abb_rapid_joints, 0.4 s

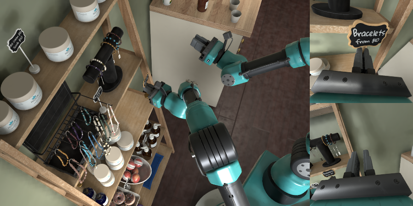R joints -10 12 126 3 -57 -19, 623 -262 471, 98 7 19, 8 -100 -5, 13. L joints -33 45 98 47 -53 133, 712 -50 305, 98 0 -17, 0 -100 0, 2. Camera 279 423 1314, 31 -38 -87, -79 -62 -1
T_ROB_R: MoveAbsJ [-10.0,12.2,126.1,2.8,-57.4,-19.0], vmax, fine, tool0;
T_ROB_R: g_MoveTo 13.1;
T_ROB_L: MoveAbsJ [-33.1,45.5,97.9,47.5,-52.8,133.1], vmax, fine, tool0;
T_ROB_L: g_MoveTo 2.0;

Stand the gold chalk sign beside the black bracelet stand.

T_ROB_L: MoveAbsJ [-35.0,41.5,89.8,48.5,-39.5,124.9], vmax, fine, tool0;
T_ROB_L: g_MoveTo 0.0;
